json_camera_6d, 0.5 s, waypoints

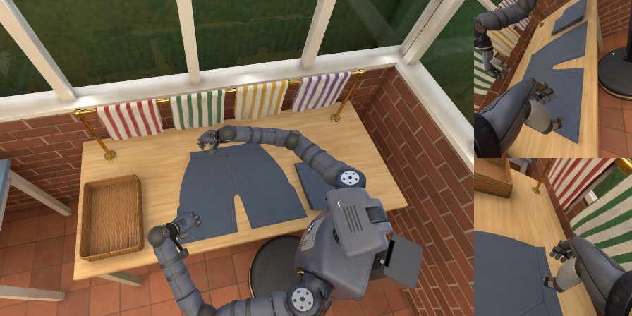R -140 -42 1305, -3 50 87, -87 -45 23, 44, tips 16 20 124, 21 78 125, 4 79 125, -12 78 122, -27 80 109. L -194 304 1117, -4 49 87, -66 65 -39, 44, tips 16 -20 124, 21 -78 125, 4 -79 125, -12 -78 122, -27 -80 109. Base. Camera 1273, 3 -50 -87
{"right": {"position": [-0.140, -0.042, 1.305], "rotation": [-0.500, 0.744, -0.443, -0.865, -0.447, 0.226], "gripper": 0.044, "thumb": [0.016, 0.020, 0.124], "index": [0.021, 0.078, 0.125], "middle": [0.004, 0.079, 0.125], "ring": [-0.012, 0.078, 0.122], "little": [-0.027, 0.080, 0.109]}, "left": {"position": [-0.194, 0.304, 1.117], "rotation": [0.755, 0.584, -0.299, -0.655, 0.646, -0.392], "gripper": 0.044, "thumb": [0.016, -0.020, 0.124], "index": [0.021, -0.078, 0.125], "middle": [0.004, -0.079, 0.125], "ring": [-0.012, -0.078, 0.122], "little": [-0.027, -0.080, 0.109]}, "base": [0.000, 0.000, 0.000]}

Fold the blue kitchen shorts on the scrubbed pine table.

{"right": {"position": [-0.215, -0.026, 1.422], "rotation": [-0.472, 0.758, -0.451, -0.881, -0.426, 0.206], "gripper": 0.045, "thumb": [0.015, 0.016, 0.124], "index": [0.021, 0.077, 0.125], "middle": [0.004, 0.077, 0.125], "ring": [-0.012, 0.078, 0.122], "little": [-0.027, 0.080, 0.109]}, "left": {"position": [-0.241, 0.347, 1.209], "rotation": [0.506, 0.759, -0.410, -0.862, 0.424, -0.277], "gripper": 0.045, "thumb": [0.015, -0.016, 0.124], "index": [0.021, -0.077, 0.125], "middle": [0.004, -0.076, 0.125], "ring": [-0.012, -0.078, 0.122], "little": [-0.027, -0.080, 0.109]}, "base": [0.000, 0.000, 0.000]}
